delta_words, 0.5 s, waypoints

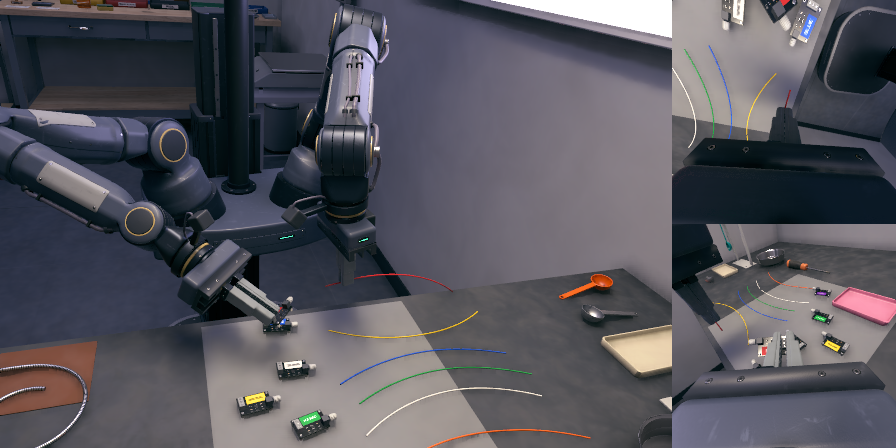R -62 477 577, 85 39 -34, -39 7 -92, 6. L 55 468 670, 10 99 7, -45 -1 89, 0. Camera 560, 4 48 87, 100 -8 0

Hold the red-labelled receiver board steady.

R right 29 up 20 away 21 cw 18 tipright 10 close 6 L right 2 up 36 near 1 tipaway 1 ccw 17 tipright 4
